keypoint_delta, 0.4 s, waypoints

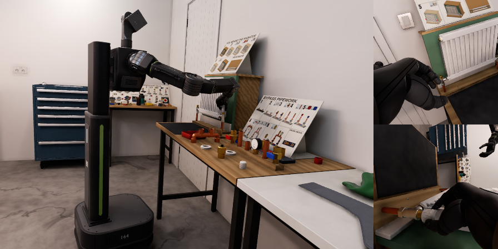R 238 136 1551, 36 82 45, -77 -1 64, 10, tips 13 23 104, 14 53 105, 5 38 53, -9 36 47, -18 35 43. L -154 -5 1918, 36 84 -40, -92 24 -32, 24, tips 13 -21 105, 18 -57 105, 3 -57 105, -11 -57 102, -23 -59 91. Base. Camera 1078, 1 16 99, 100 -7 0

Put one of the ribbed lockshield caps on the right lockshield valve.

R500511500492500507508500494t501517495i502483494m500500500r500499500l500500500 L500500500496501498504499501t500500500i499500500r500500500l500500500 B500500500
